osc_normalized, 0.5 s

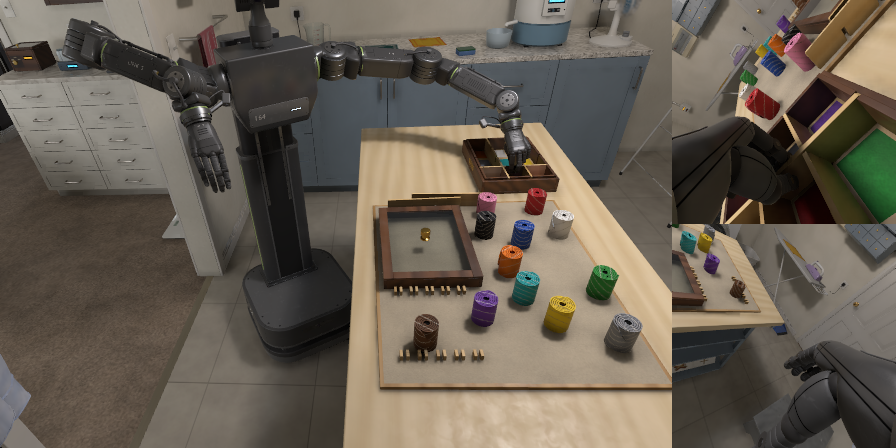R 502 -265 270, 0 0 -100, 100 0 0, 81, tips 13 -10 103, 18 89 104, 3 90 105, -11 90 102, -24 88 86. L 524 594 40, 14 8 -99, -89 45 -9, 0, tips 12 -33 104, 20 -44 106, 4 -45 105, -9 -37 47, -18 -35 43. Base. Camera 1374 -367 723, -75 31 -59, 43 90 -7

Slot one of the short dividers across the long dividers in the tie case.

[0.001, 0.002, 0.000, 0.000, 0.000, 0.000, -1.00, 0.000, 0.000, 0.000, 0.000, 0.000, 0.000, 0.000, 0.000, 0.000, 0.000, 0.000, 0.000, 0.000, 0.000, 0.000, 0.001, 0.001, 0.100, 0.000, 0.000, 0.000, 0.88, -0.026, 0.183, 0.083, 0.026, -0.127, 0.046, 0.011, -0.094, 0.046, 0.000, 0.000, 0.000, 0.000, 0.000, 0.000, 0.000, 0.000, 0.000]
